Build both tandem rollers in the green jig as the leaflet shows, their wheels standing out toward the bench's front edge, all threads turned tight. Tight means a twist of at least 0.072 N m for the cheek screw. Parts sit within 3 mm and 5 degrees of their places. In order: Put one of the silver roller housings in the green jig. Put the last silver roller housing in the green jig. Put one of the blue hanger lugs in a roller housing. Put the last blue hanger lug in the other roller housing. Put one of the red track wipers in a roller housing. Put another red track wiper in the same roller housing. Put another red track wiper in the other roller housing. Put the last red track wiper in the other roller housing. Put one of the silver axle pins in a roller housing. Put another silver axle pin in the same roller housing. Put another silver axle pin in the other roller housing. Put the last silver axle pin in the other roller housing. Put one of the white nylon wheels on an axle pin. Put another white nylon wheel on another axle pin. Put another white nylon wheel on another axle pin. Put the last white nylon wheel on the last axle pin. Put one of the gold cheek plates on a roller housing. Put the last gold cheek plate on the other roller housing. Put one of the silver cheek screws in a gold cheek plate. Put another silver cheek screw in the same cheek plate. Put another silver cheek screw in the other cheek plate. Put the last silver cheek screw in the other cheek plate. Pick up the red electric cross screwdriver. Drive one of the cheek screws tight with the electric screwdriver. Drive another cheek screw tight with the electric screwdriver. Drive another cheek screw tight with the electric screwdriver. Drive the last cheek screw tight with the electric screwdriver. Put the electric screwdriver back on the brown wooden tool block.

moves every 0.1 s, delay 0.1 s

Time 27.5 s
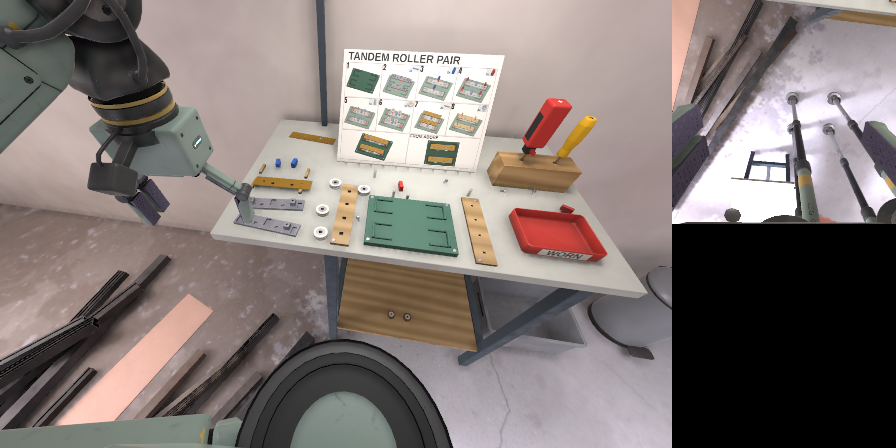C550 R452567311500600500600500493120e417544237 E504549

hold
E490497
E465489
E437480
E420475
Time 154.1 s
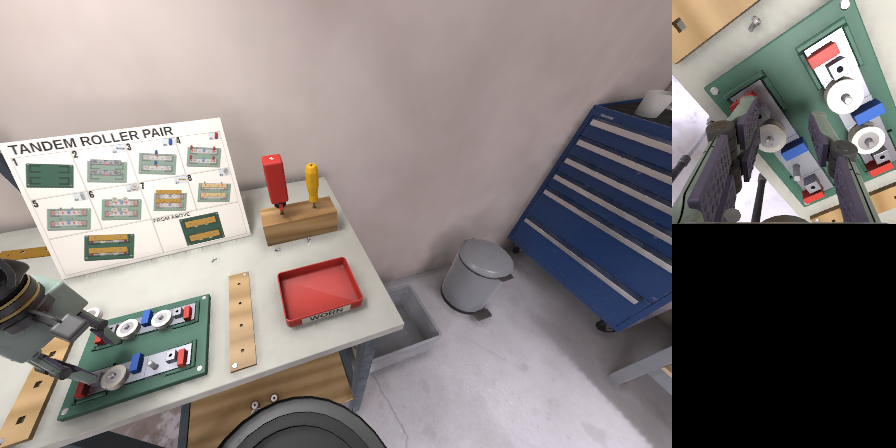C543 R402605290501600500534500594043e417560202 E482543

R480500516500551501500e489504520
R481500517500551500500e489507519
R480500517500552501500e493496518
R481500516500551501500e494496517
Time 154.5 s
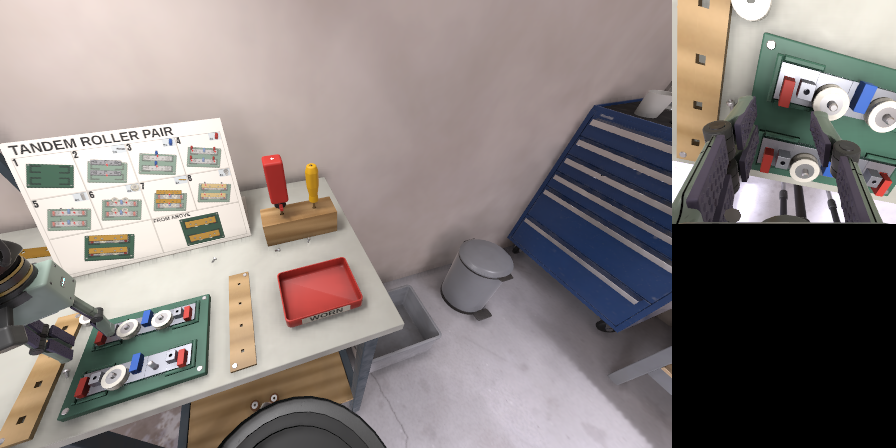C543 R394605297501600500589499546045e413561211 E482543

R481500516500551501500e492505518
R481500517501551500500e491510519
R480500517500552500500e493502520
R480500516500551501500e496493519
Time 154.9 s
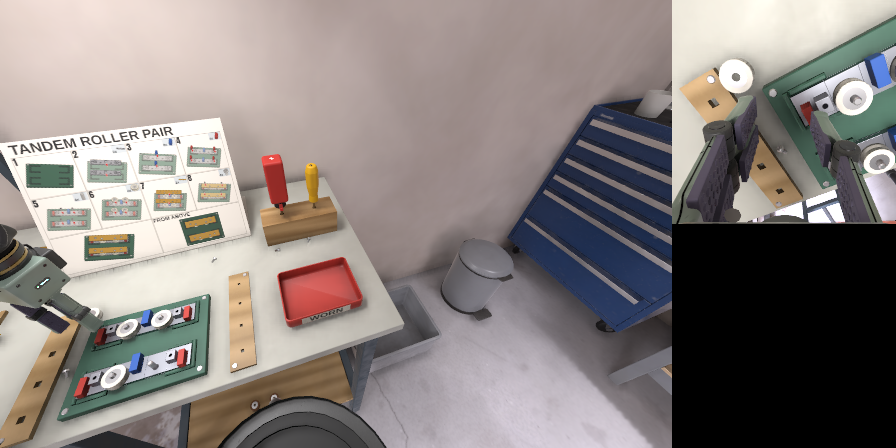C543 R386605304501600500596500473045e409562219 E482543

R481501516500549501500e496496518
R483504514501544501500e495505516
R488511511501533501500
R494516506500519501500
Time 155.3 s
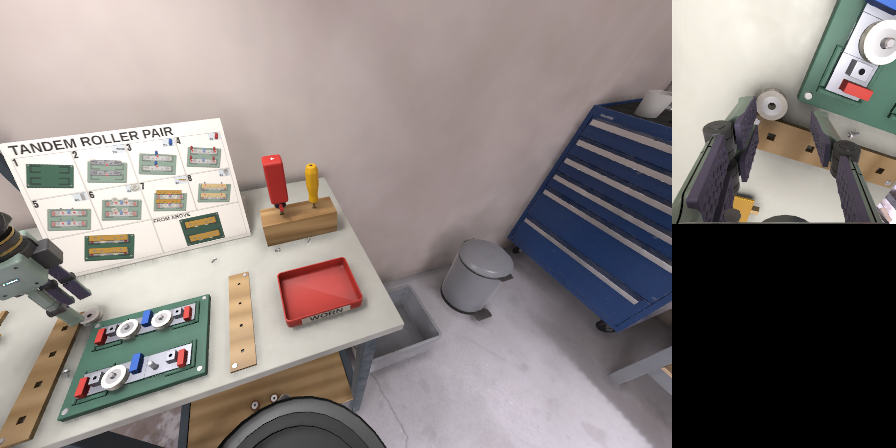C543 R377606311500600501550500414045e407563228 E482543

R497512502500508501500
hold
R500500500500500500500
hold
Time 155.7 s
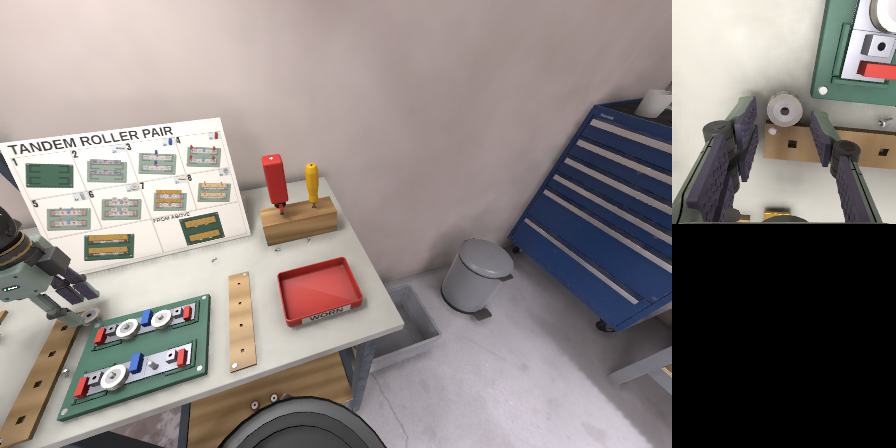C543 R376610312500600500540500408045e406564228 E482543

R500500500
R500501499
R500507499
R501513500
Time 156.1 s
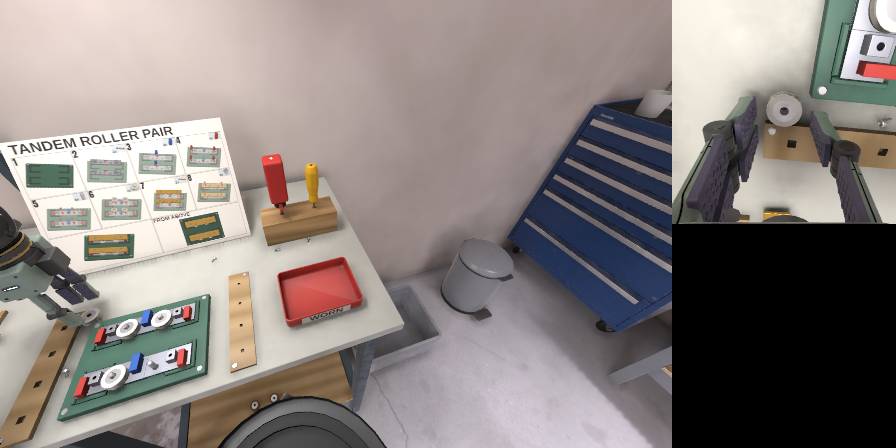C543 R376610312500600500540500408045e406564229 E482543

R501517500
R501514500
R500509499
hold
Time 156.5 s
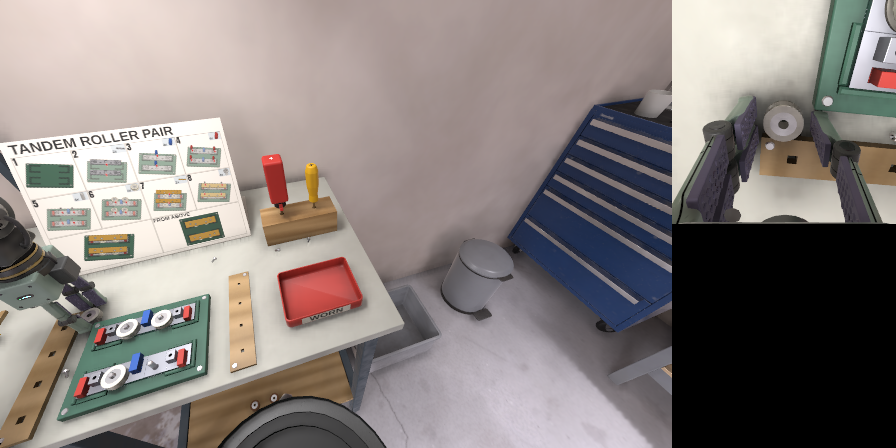C543 R376616312500600500540500408045e406568228 E482543

hold
R500500500500500500479
hold
hold
hold
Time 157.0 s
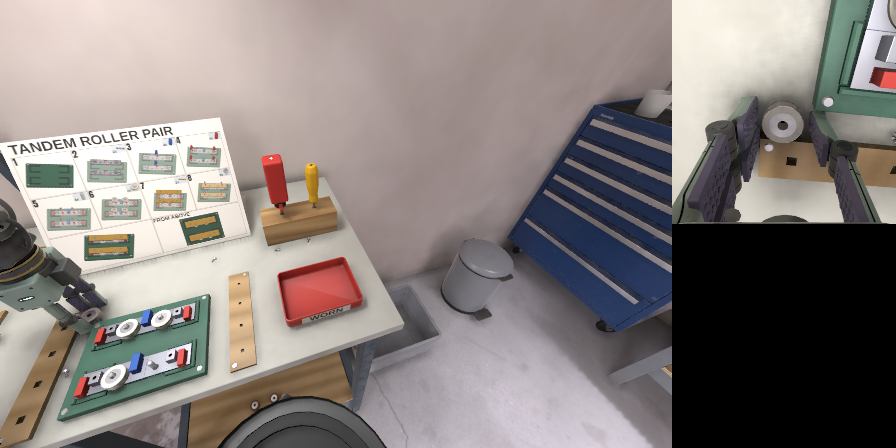C543 R376617312500600500540500408041e406568228 E482543

hold
R502500497
Re501496498
hold
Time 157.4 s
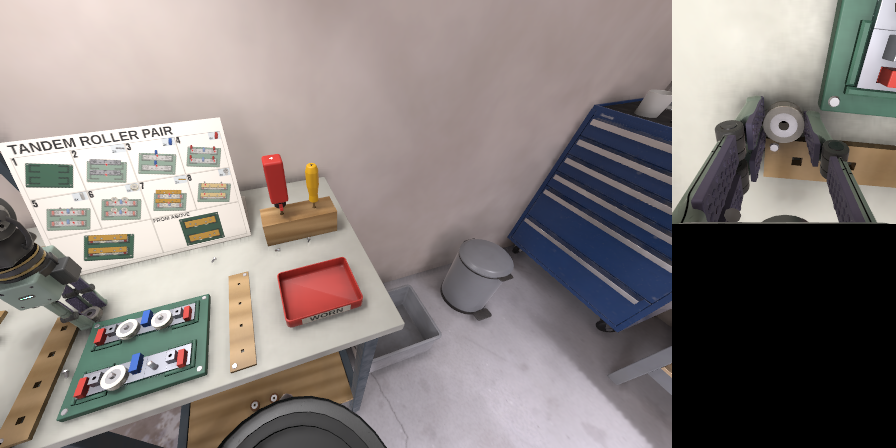C543 R376617313499600501540501408032e406568228 E482543

hold
hold
R503488496499498499500
R504477495499496499500
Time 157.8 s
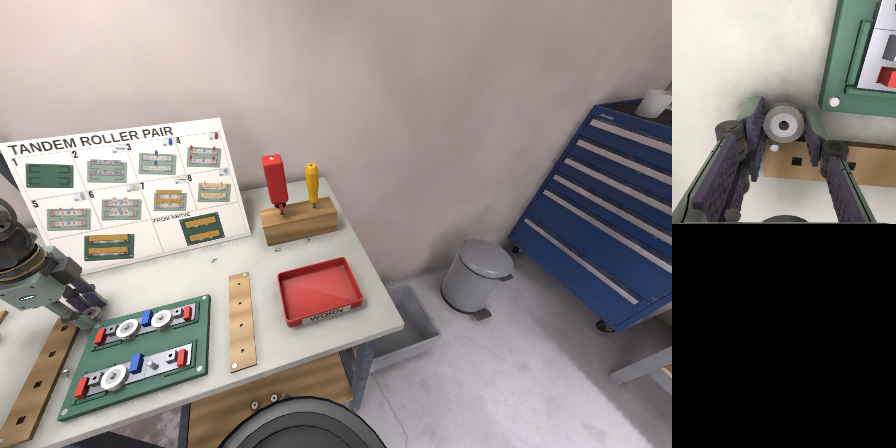C543 R376617313500600501540501408032e406568228 E482543

R508473492499487500500
R513479493500477500500e505484491
R518488491500466500500e506485487
R523493489500459499500e507488484
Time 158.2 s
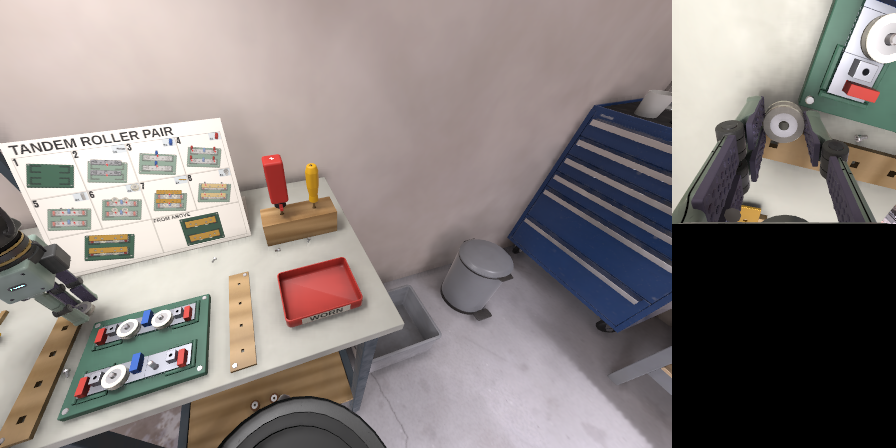C543 R380607310500600501561501421032e407563226 E482543

R526495486500453499500e508489482
R526495486500451499500e509487482
R526495487500451499500e510485482
R526495487500451499500e511484483
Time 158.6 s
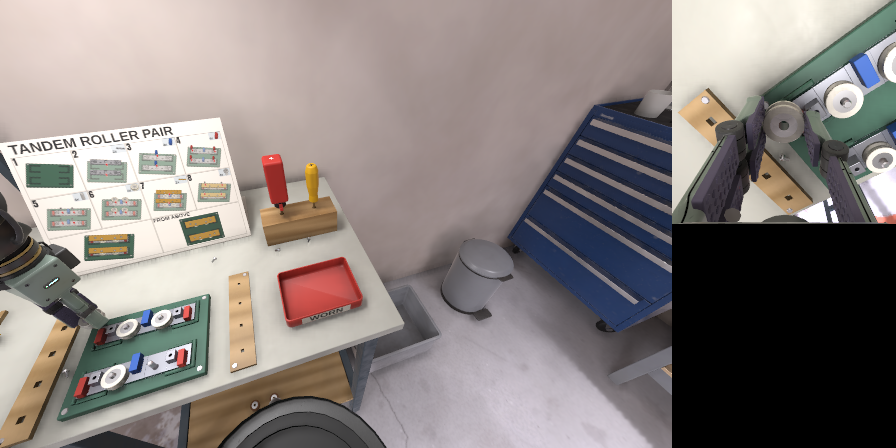C543 R392605304499600500599501485032e412556216 E482543

R526496487500451499500e513482483
R526496486500450499500e515480483
R526496487500452499500e511490484
R527496487500450499500e509496484
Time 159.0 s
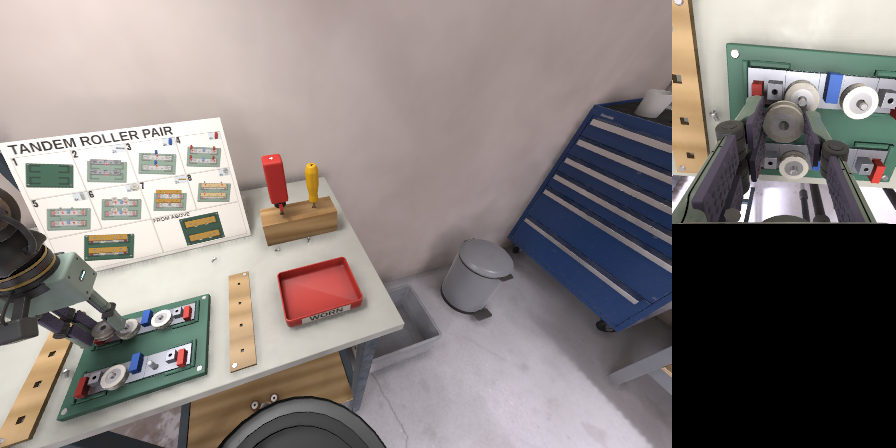C543 R402603299500600500589500546032e416549211 E482543

R526498487500451499500e510495484
R526498487500451499500e509499485
R525499487500452500500e509499486
R525500487500452500500e507503486
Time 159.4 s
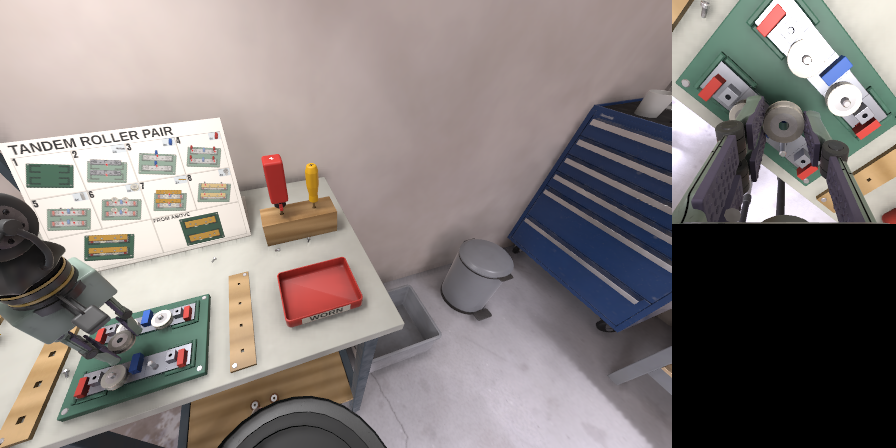C543 R413602293500600501537500593032e420548204 E482543

R524501488500455499500
R520503489500461499500e508498489
R513506493500474499500e503504493
R507509496500486499500e498511496
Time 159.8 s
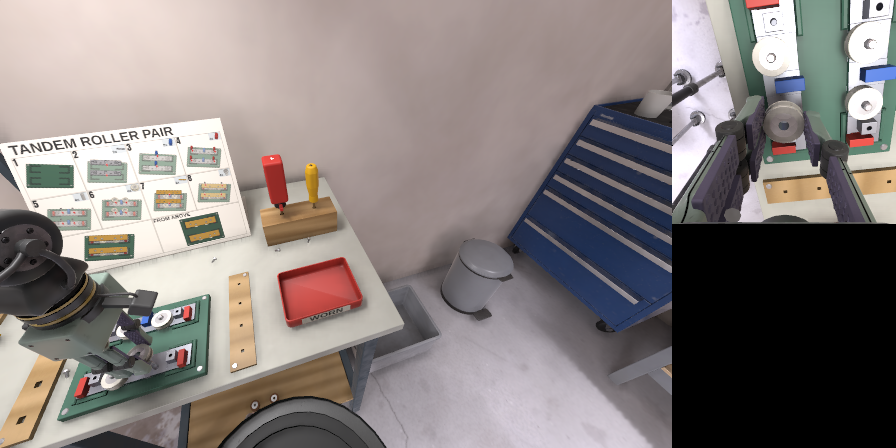C543 R423604288500600501475499597032e424548198 E482543

R503506498e497509499
R501502500e499502500
Re500499501
hold
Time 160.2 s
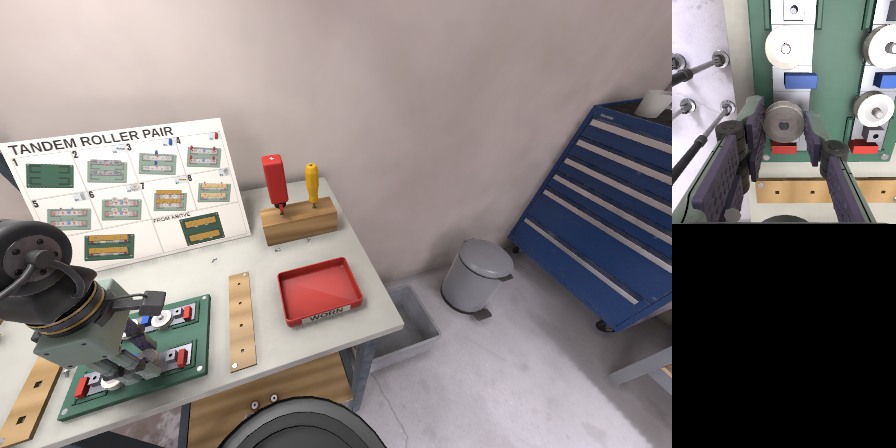C543 R423605288500600500470500595032e424550197 E482543

hold
R499500500500499500500
R499502501
R500505501
R500508501
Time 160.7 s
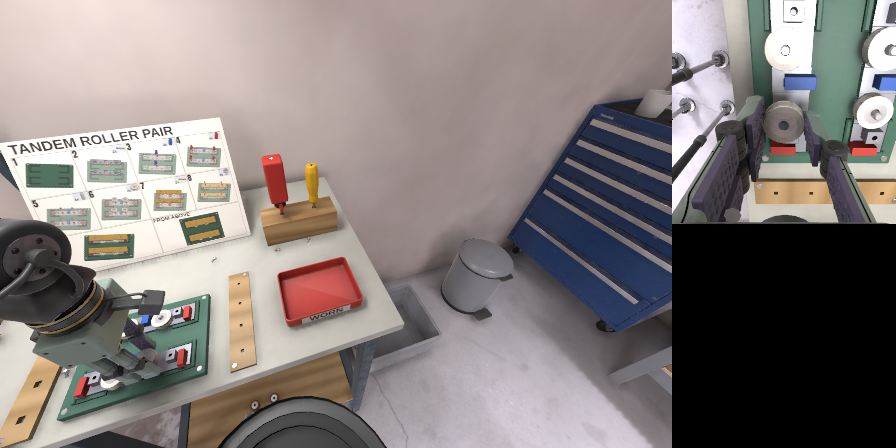C543 R423606288500600500469500595032e423550198 E482543

R500510500
R500510500
R500510500
R500509500500500501510
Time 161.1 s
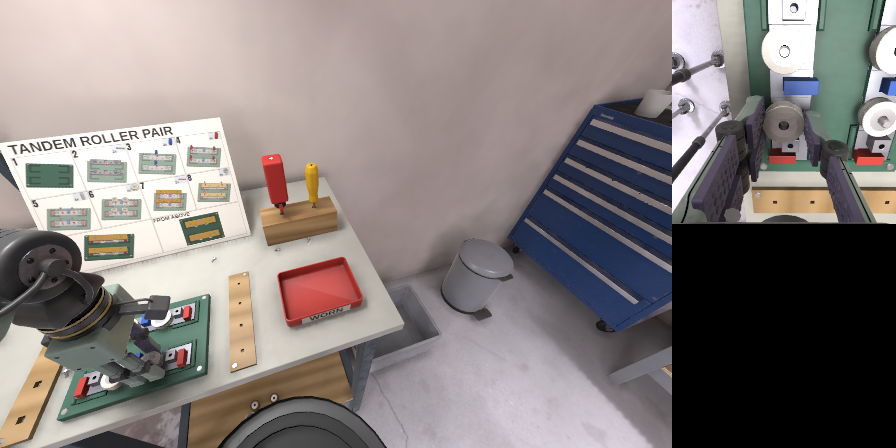C543 R423609288500600500469500595032e423552198 E482543

R500506500
hold
hold
hold
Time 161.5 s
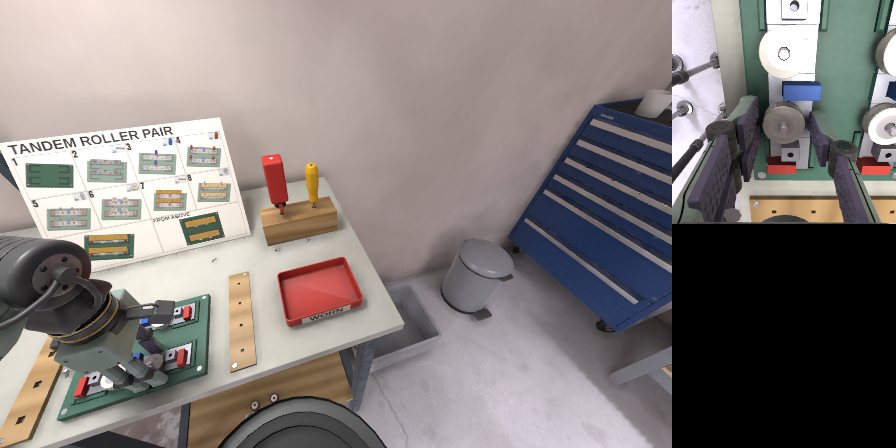C543 R423612288500600500469500595042e422552198 E482543

hold
R500488500
R500476500
R501471500
R500474500
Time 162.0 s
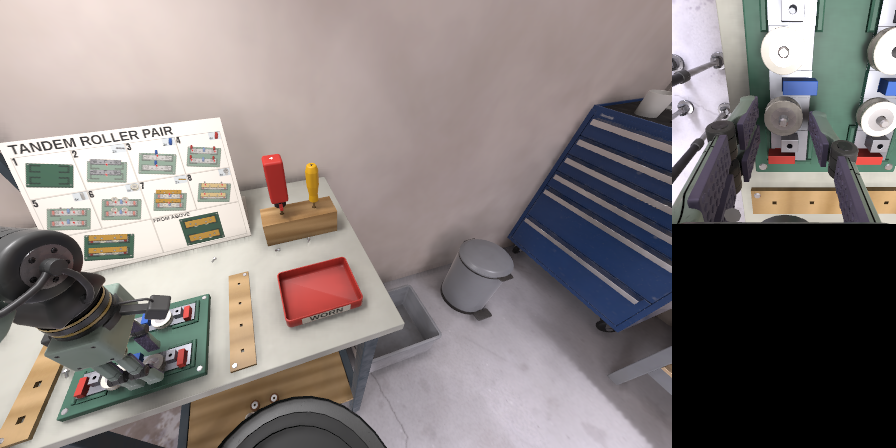C543 R423607288499600500469500595042e423551198 E482543

R500484500e503491501
hold
hold
hold
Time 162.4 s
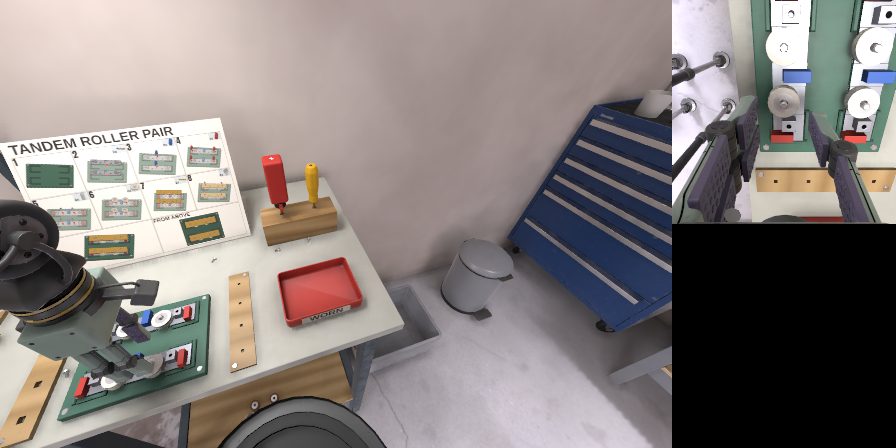C543 R423600288499600500469500595042e424548198 E482543

hold
hold
B501503503
B503508508
R499500500 B505515514
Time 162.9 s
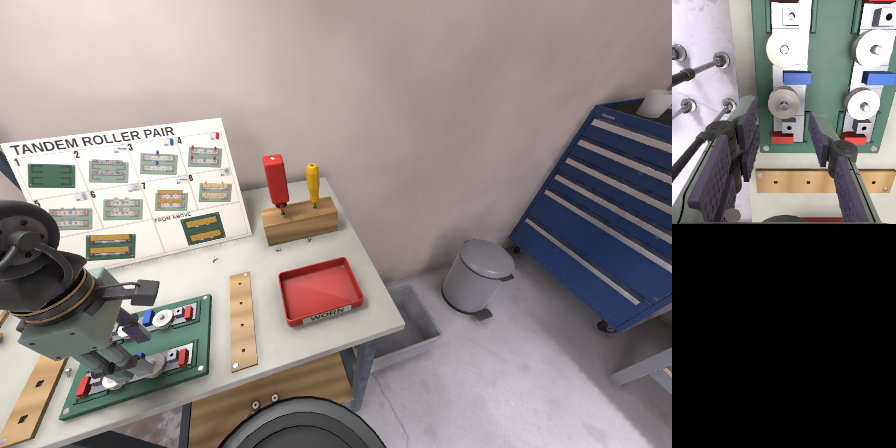C543 R423600288499600500469500595042e424548198 E482543

B507521520
B509526525
B510530530
B511535534
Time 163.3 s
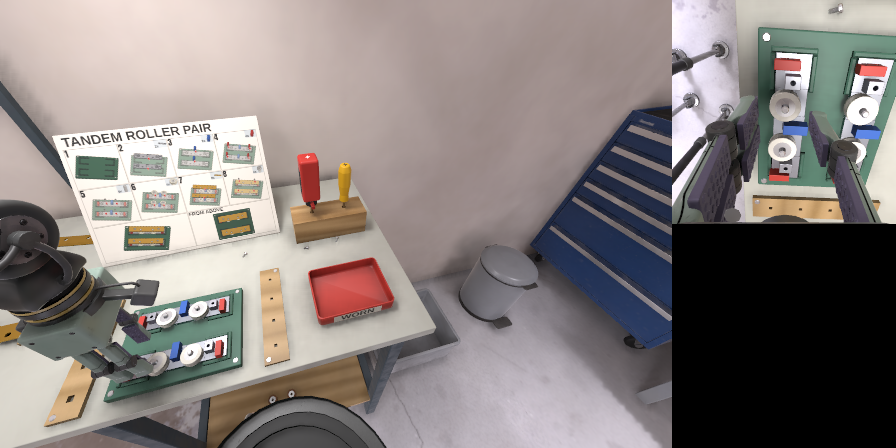C543 R423600288499600500469500595042e426548199 E482543

B512538537
B513541540
B514543542
B514543541
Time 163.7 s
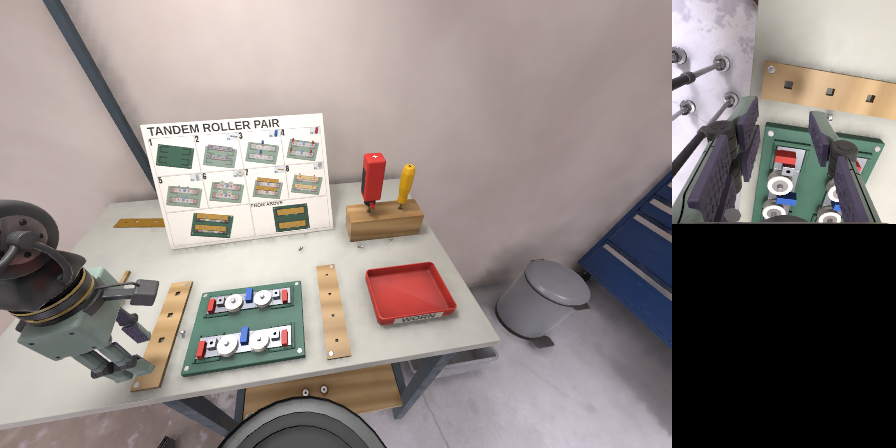C543 R423600288500600500469500595042e427548199 E482543

B513543541
B513543542
B513541540
B513538537
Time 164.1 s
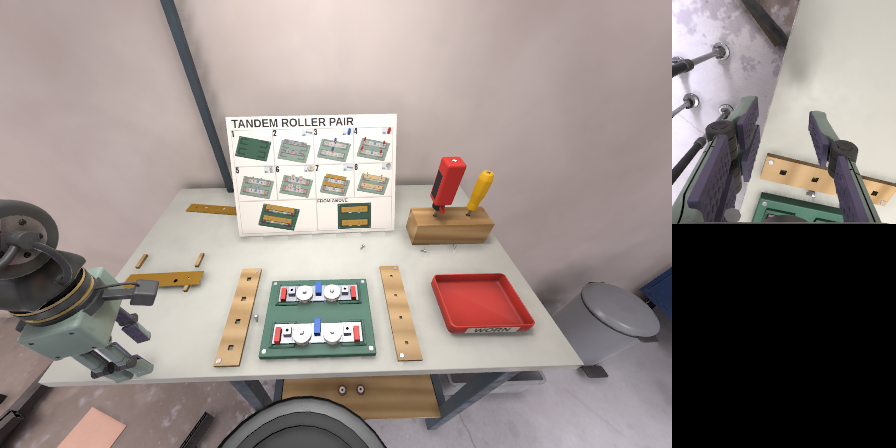C543 R423600288500600500469500595042e427548199 E482543

B511534533
B509530529
B508526525
B507521521
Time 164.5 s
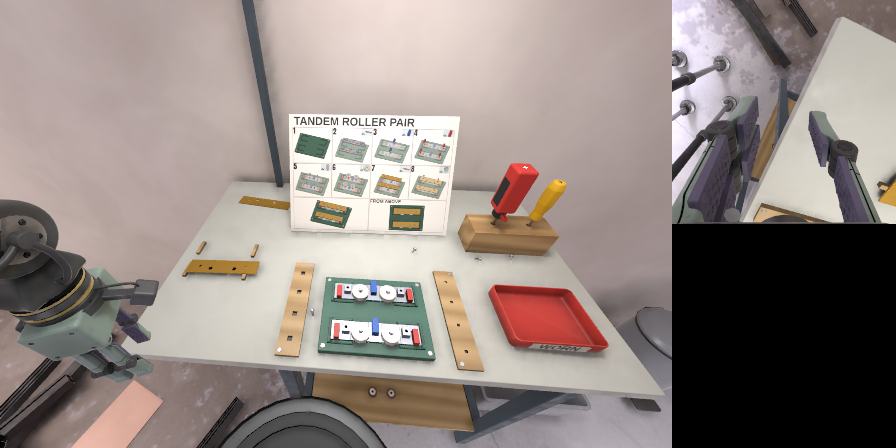C543 R423600288500600500469500595042e426548199 E482543

B505515515
B503508508
hold
hold
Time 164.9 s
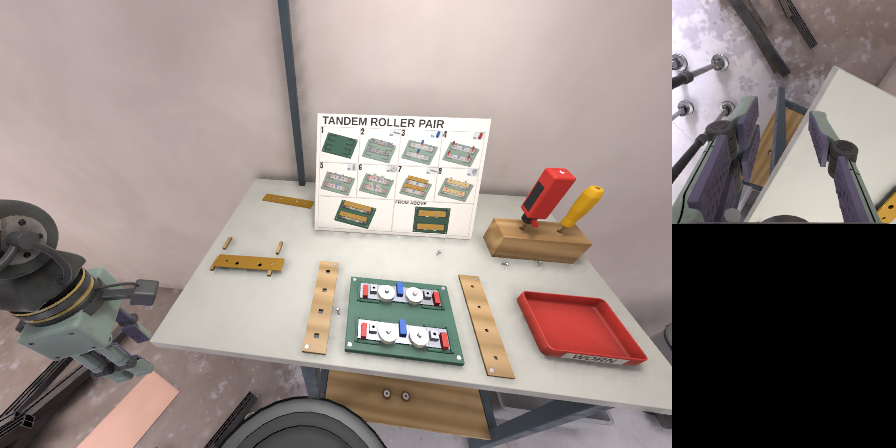C543 R423600288500600500469500595042e424548198 E482543

hold
hold
hold
R505502512500521500507
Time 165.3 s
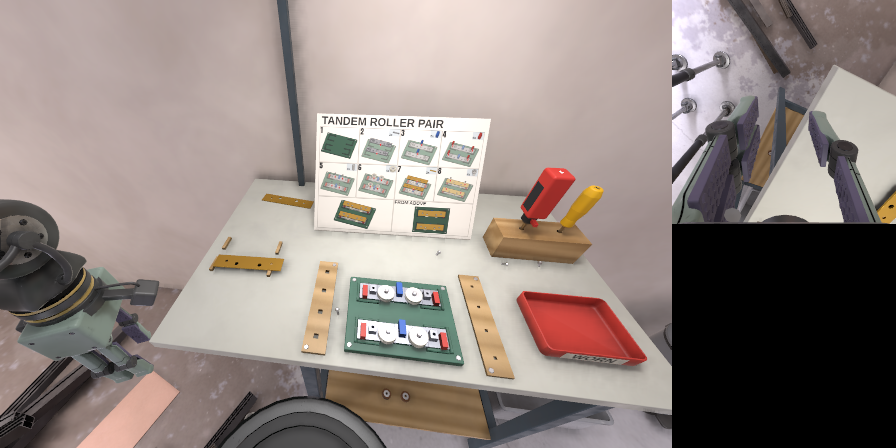C543 R423600288500600500469500595042e424548198 E482543

R510503524500542500500
R512504531500551500500e474517534
R512504530500551500500e478513536
R512504529500551500500
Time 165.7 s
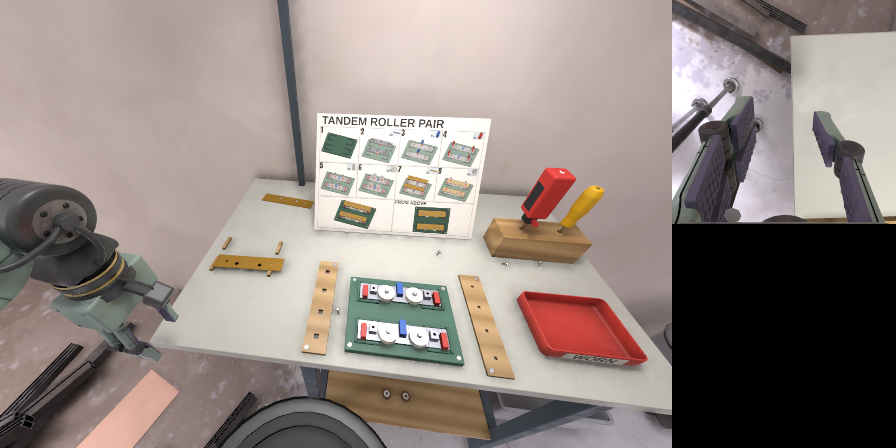C543 R427601298500600500526500596049e417553207 E482543

R512504529500550500500
R512504529500550500500e487506535
R513504529500551500500e492496533
R512503529500550500500e492501534
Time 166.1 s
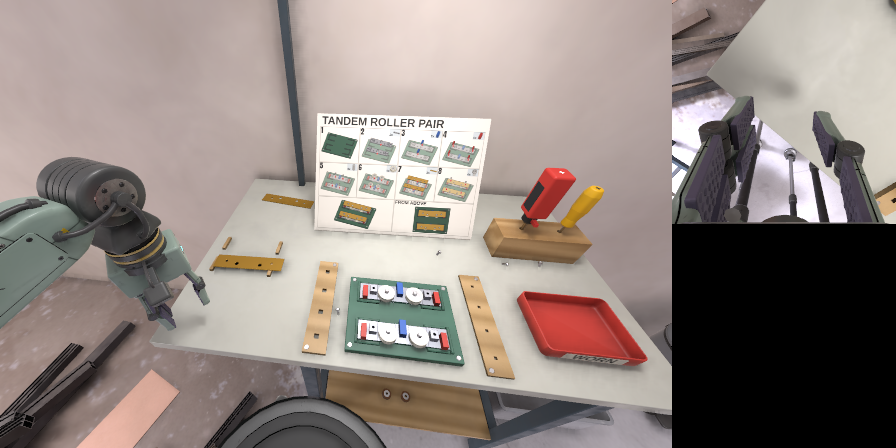C543 R432603310500600500585500553049e409558223 E482543

R512503529500551500500e491510537
R512504529500552500500e495501534
R512504529501551500500e498497531
R512503529501550500500e497505533
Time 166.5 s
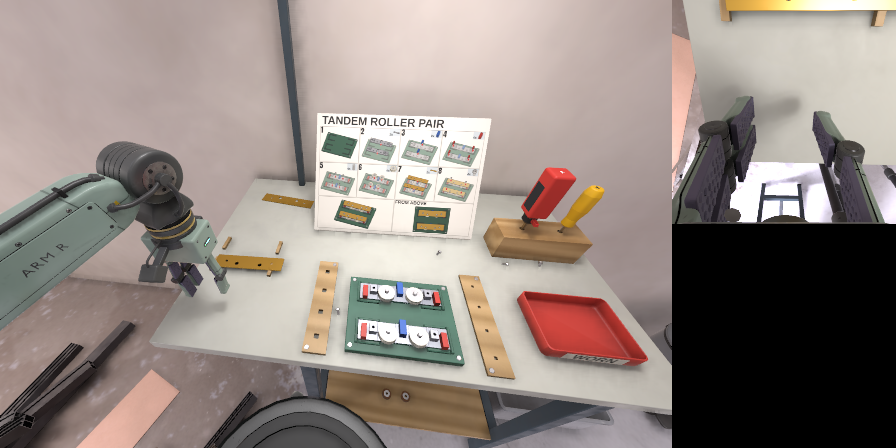C543 R438604322500600499598500481049e406559238 E482543

R512504529500551500500e497511536
R512504529500551500500e501500533
R512504530501552500500e503496530
R512503530501552500500e503503532
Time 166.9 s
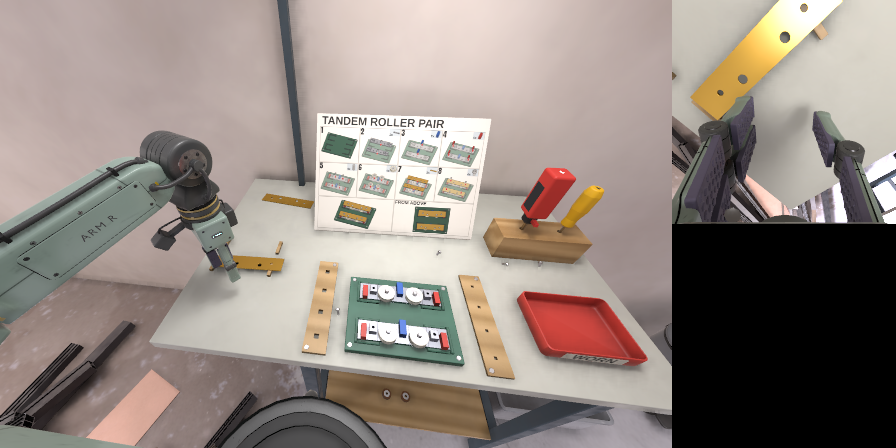C543 R443606335500600499559499420049e406560252 E482543

R512505528500549500500e502512532
R510509523500540500500e502513526
R507512516501530500500e502512518
R503509508501516500500
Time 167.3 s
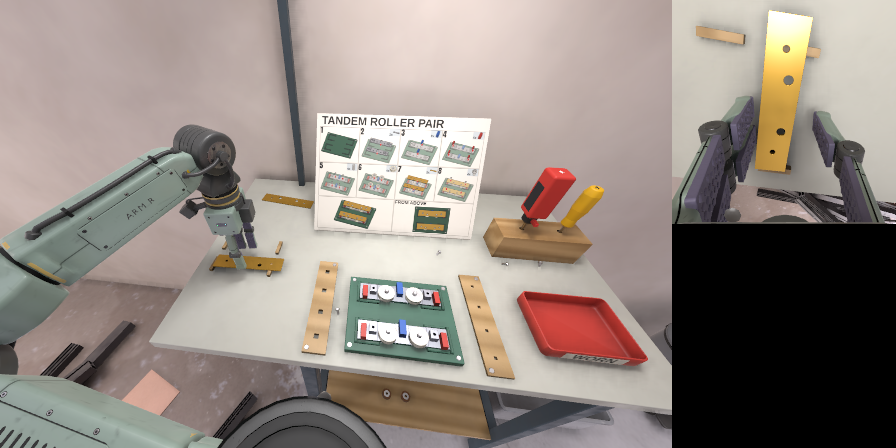C543 R447609346500600499499499400049e407563266 E482543

R501504503
hold
hold
R499504498
R498509496500499500500
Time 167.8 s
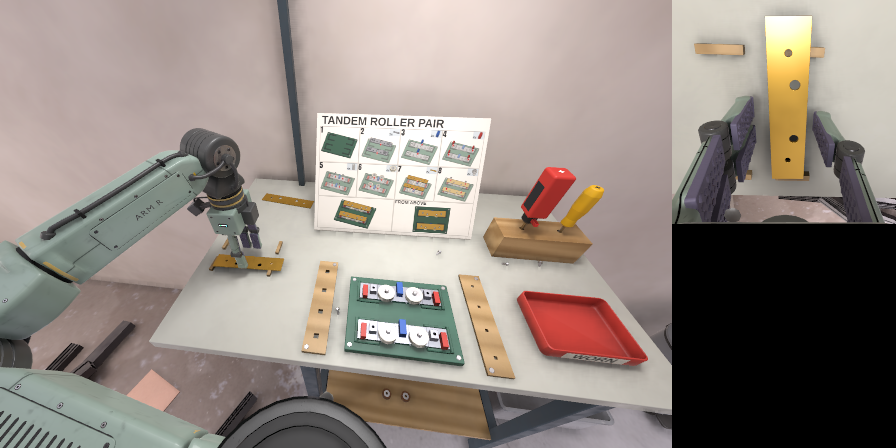C543 R448610347500600500490500400049e407565268 E482543

R499512497
R499511498500499500500
R500507499
hold
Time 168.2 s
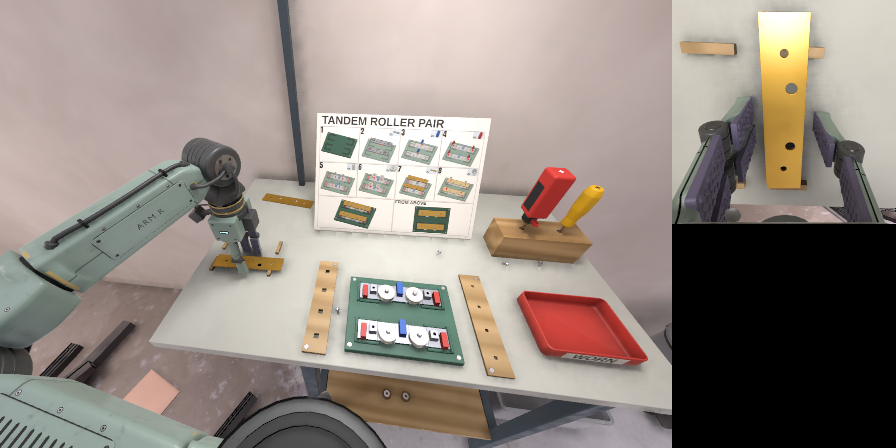C543 R447615346500600500492500400049e406568266 E482543

hold
R500500500500500500477
hold
hold
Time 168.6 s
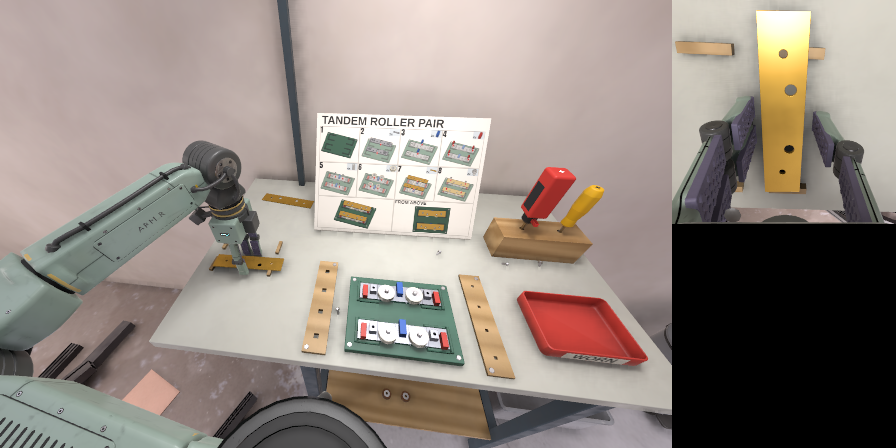C543 R447615346500600500492500400046e406568267 E482543

hold
hold
hold
hold
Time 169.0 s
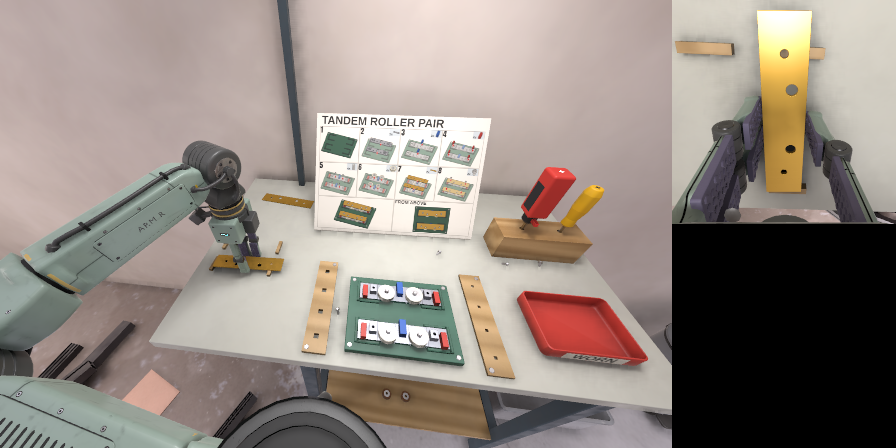C543 R447615346500600500492500400036e406568267 E482543

hold
R504490499
R511481497
R526482493e503486505
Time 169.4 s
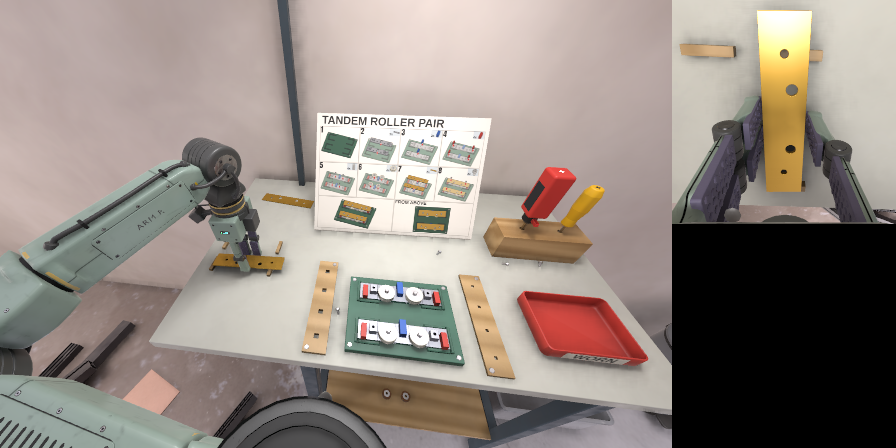C543 R449612346500600500492500400036e407567267 E482543

R539489489500501500500e505486510
R547494487
R549495487500501500500
R551496486e509490521
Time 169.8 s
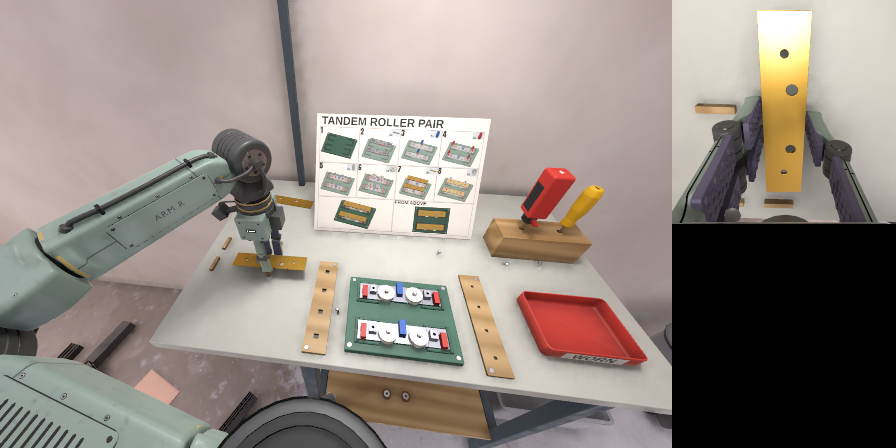C543 R468608340499600500491500400036e409562273 E482543

R550496486e511488523
R551496486500501499500e513488526
R550495487e516487528
R551495486e520486531
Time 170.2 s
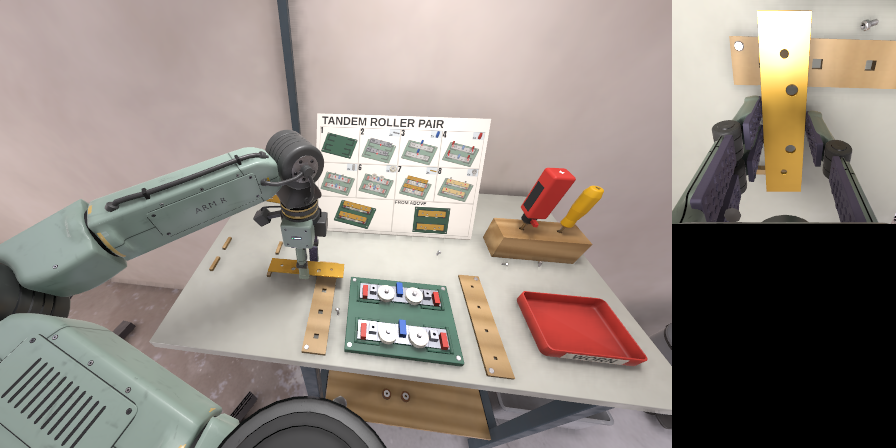C543 R486607335499600501489500401036e413558281 E482543

R551496486e522486532
R550496487500501499500e525485532
R550496487e529485533
R550495487e532488534
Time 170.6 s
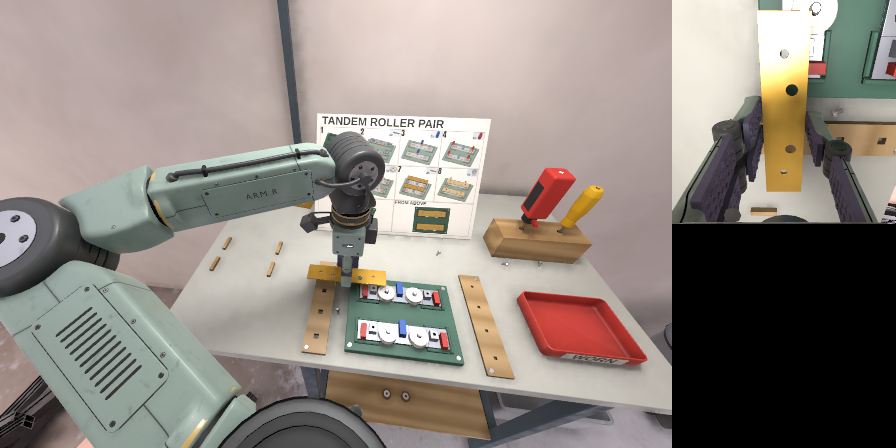C543 R508605329499600501489501401036e423551294 E482543

R550496486500501500500e535501540
R546497488e534504537
R538500490e530499527
R526504493e520497516
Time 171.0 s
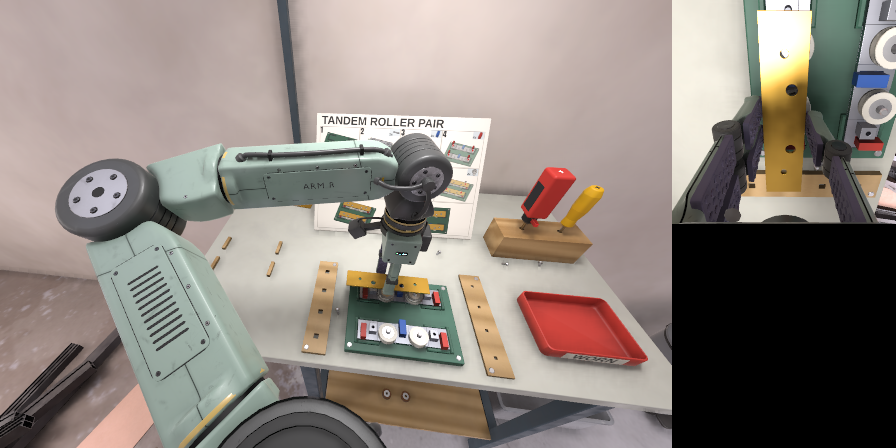C543 R528604324499600501488500401036e437549309 E482543

R514507496e510499508
R504505499
R501502500
hold
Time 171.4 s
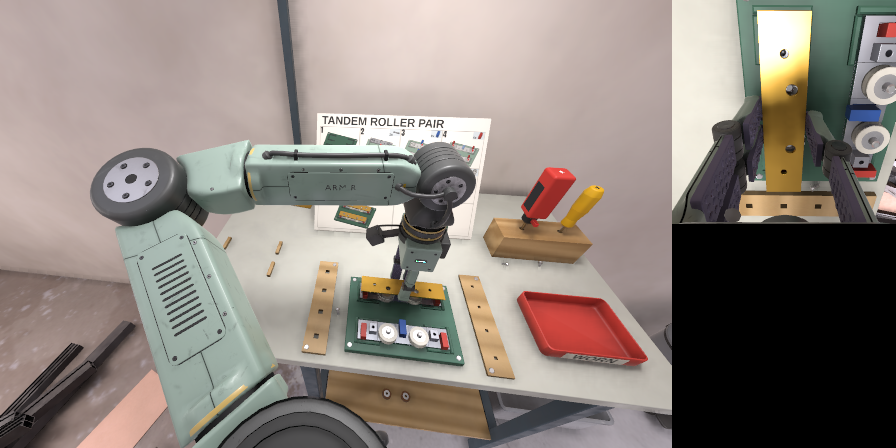C543 R533606322499600501488500401036e443548314 E482543

hold
R499500501499501499500
R499501501
R499502501
R500504501
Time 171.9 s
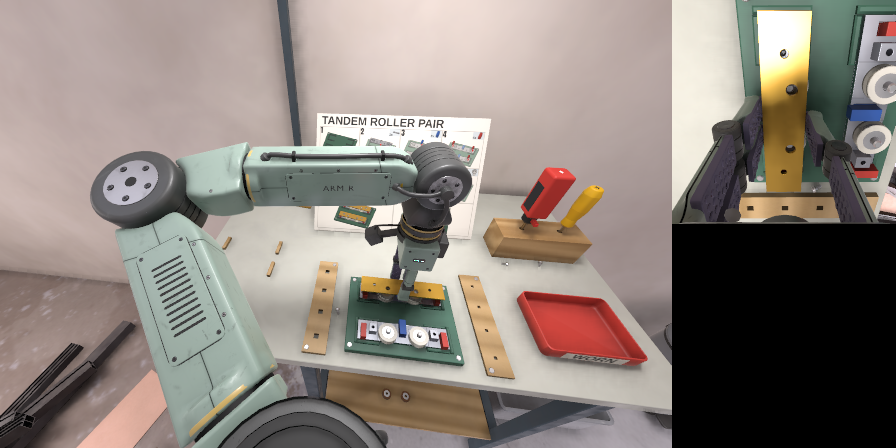C543 R533606322500600500487500401036e443549314 E482543

R500505500
R500505500500500500510
R500503500500500500508
hold
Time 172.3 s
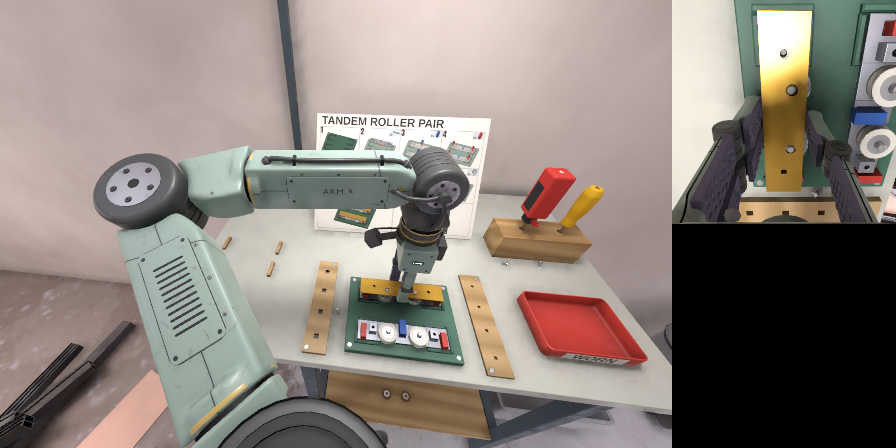C543 R533608322500600500487500401037e443550314 E482543

hold
hold
hold
R499488501500498500500
R496478503500494500500
